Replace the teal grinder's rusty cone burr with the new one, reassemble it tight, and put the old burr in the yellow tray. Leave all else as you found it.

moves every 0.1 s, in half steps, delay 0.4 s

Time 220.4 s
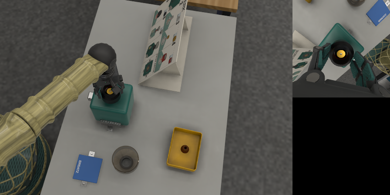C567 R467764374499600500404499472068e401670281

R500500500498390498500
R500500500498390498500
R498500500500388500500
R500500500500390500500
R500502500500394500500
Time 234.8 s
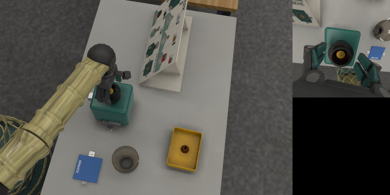C567 R467765374500600499465499406089e408682273

R492476418492486472500
R489488403492484471500
R488496395493482469500
R488498391493482467500
R488500393493482467500
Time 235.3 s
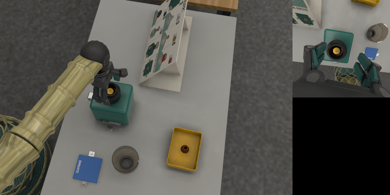C567 R466756368508600497469499405090e403676267

R488502395495484467500
R490514397495484467500e441510396
R489530403497484467500
R490556418499484467500
R492574434499484467500
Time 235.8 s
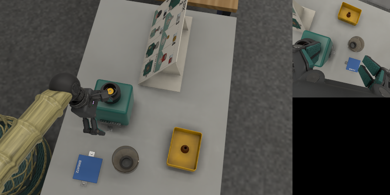C567 R463754340538592494484500401111e387668242

R495592455499484467500
R500600474501484468500e524584447
R505602491503484468500
R512592500503484470500
R521568505503490482500
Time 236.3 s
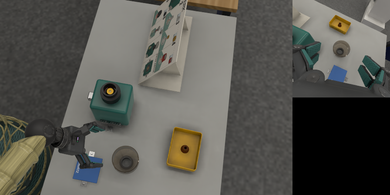C567 R460765316564576500500500400111e374676216

R528540504
R524520504500500498500
R514510504
hold
R502500500
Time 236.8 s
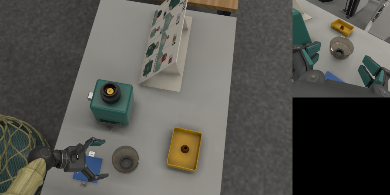C567 R463789313581558511513500401111e383698207

hold
hold
R518512503
R538526506
R549534508
R553536508
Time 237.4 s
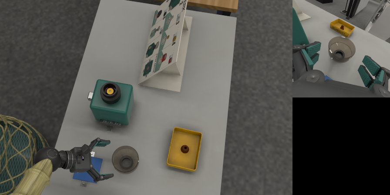C567 R466792313581557511513500401111e385700208

R549534508
R545532507
R534524505
R520514503
hold
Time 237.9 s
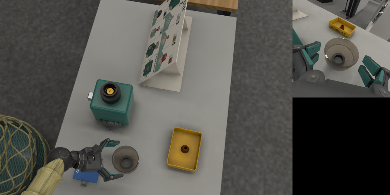C567 R476799315581557511513500401111e391704212

hold
R500498500500500500484
hold
hold
hold
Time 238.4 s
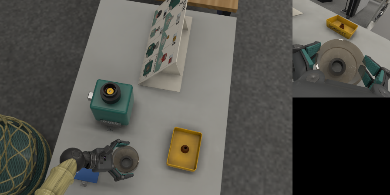C567 R483804315581557511513500401111e396708216

hold
R500500502500500500492
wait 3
R500474500
R500444500
R498414502500498500500
R497396504500494500500
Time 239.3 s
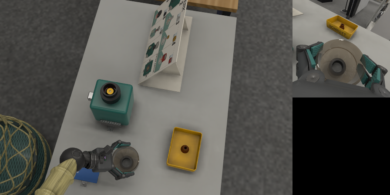C567 R484804316581557511513500401102e396708216

R499386506500492500500
R498386510500492500500e451424501
R498388516500490500500
R497388522498490500500
R493392529498490500500
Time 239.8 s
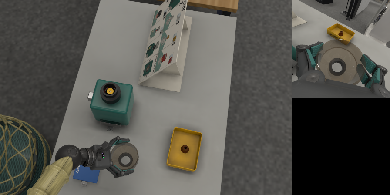C567 R483788316581557513515500401102e389698214

R490396541500490500500
R485404556500490500500
R483418570500490500500
R478442588500490500500
R477464600500490500500
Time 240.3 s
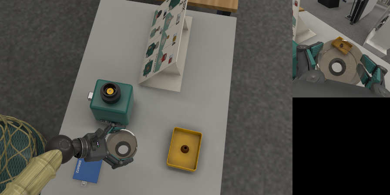C567 R482758320580557520524500403102e377679216

R473482607500488500500
R473494609500488500500
R471500609502490498500
R473504607502490500500
R476508591500490500500
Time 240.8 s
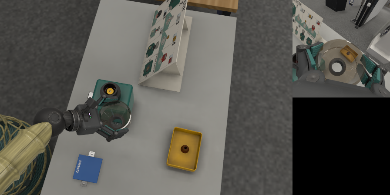C567 R478740341577557527533500406102e375665229

R481514572500492500500
R489526543500494500500
R495532521
R497526508
R498516502
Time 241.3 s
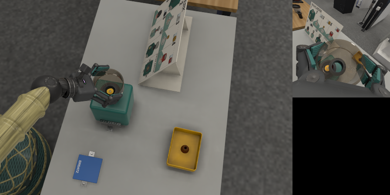C567 R471740369574558534541500409102e383661247

hold
hold
hold
hold
hold
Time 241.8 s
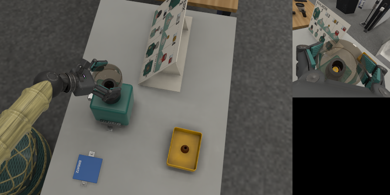C567 R470746375573558536544500410102e388664252

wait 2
R498500500
R498504500
R500506500
R500508500
R500510500
R498510500
R500510500
R500510500
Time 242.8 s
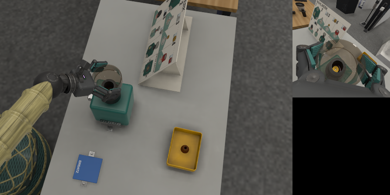C567 R469747375573558536544500410102e388665252

R500510500
R500510500
R500508500
R500508500
R500510500
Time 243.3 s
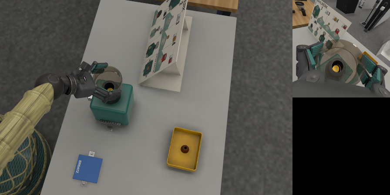C567 R469750375573558536544500410102e390666252

R498510500
R498510500
R500510502500498500500
R500500500500500500500
hold
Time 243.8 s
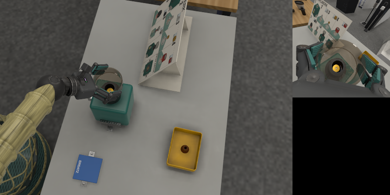C567 R469753375573558536544500410102e391668252

hold
hold
hold
R500500502
R500500502500500500510
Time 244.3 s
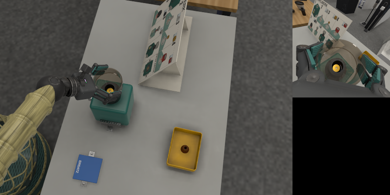C567 R469753375574557536544500410102e391668251

R500500502500498500500
hold
hold
hold
R487490494
R468476483
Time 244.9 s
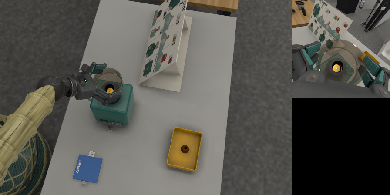C567 R469753375573557537545500410112e391668251

R447452474
R434434468
R432422467
R436414468
R442408471
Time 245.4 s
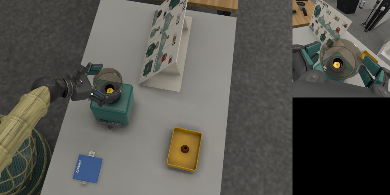C567 R465750372573557537545500410112e389667249

R445410475
R455424479
R468446485
R483470491
hold
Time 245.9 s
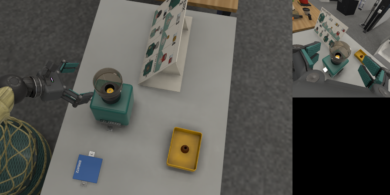C567 R448728364574557537545500411112e369655238

R500498502
hold
hold
hold
hold
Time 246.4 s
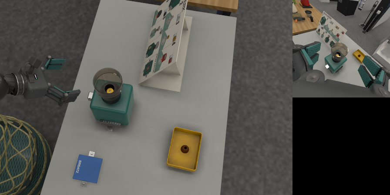C567 R442718361573557537545500411112e358651232

hold
hold
hold
hold
hold
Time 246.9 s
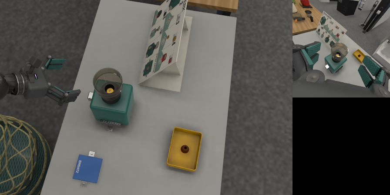C567 R442718361573557537545500410112e358651232

hold
hold
hold
hold
hold
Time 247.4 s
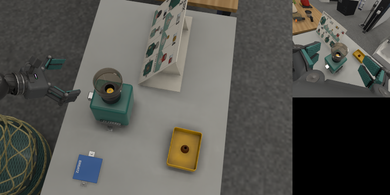C567 R442718361573557537545500410112e358651232

done
